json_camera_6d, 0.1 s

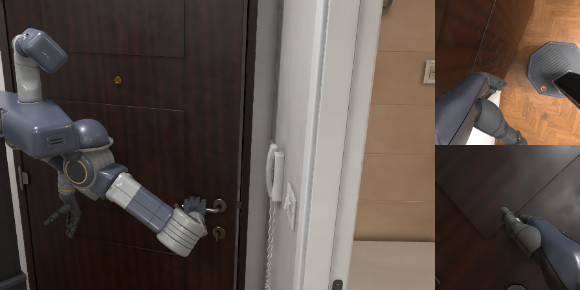R -90 272 1616, 7 51 86, -14 -85 51, 0, tips 65 95 80, 23 79 105, 5 83 111, -13 79 106, -32 68 91. L -580 307 1629, -51 83 -25, -50 -52 -70, 96, tips 15 12 123, 21 -106 124, 4 -106 125, -13 -107 122, -28 -104 102. Camera 1769, 2 -95 -30
{"right": {"position": [-0.090, 0.272, 1.616], "rotation": [-0.987, 0.158, -0.012, -0.142, -0.847, 0.512], "gripper": 0.000, "thumb": [0.065, 0.095, 0.080], "index": [0.023, 0.079, 0.105], "middle": [0.005, 0.083, 0.111], "ring": [-0.013, 0.079, 0.106], "little": [-0.032, 0.068, 0.091]}, "left": {"position": [-0.580, 0.307, 1.629], "rotation": [0.702, 0.231, -0.673, -0.499, -0.515, -0.697], "gripper": 0.096, "thumb": [0.015, 0.012, 0.123], "index": [0.021, -0.106, 0.124], "middle": [0.004, -0.106, 0.125], "ring": [-0.013, -0.107, 0.122], "little": [-0.028, -0.104, 0.102]}}

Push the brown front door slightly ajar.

{"right": {"position": [-0.090, 0.272, 1.615], "rotation": [-0.988, 0.154, -0.015, -0.140, -0.846, 0.514], "gripper": 0.000, "thumb": [0.064, 0.095, 0.080], "index": [0.023, 0.080, 0.105], "middle": [0.005, 0.087, 0.112], "ring": [-0.013, 0.079, 0.106], "little": [-0.031, 0.069, 0.091]}, "left": {"position": [-0.580, 0.307, 1.628], "rotation": [0.702, 0.232, -0.674, -0.499, -0.515, -0.697], "gripper": 0.096, "thumb": [0.015, 0.012, 0.123], "index": [0.021, -0.106, 0.124], "middle": [0.004, -0.106, 0.125], "ring": [-0.013, -0.107, 0.122], "little": [-0.028, -0.104, 0.102]}}
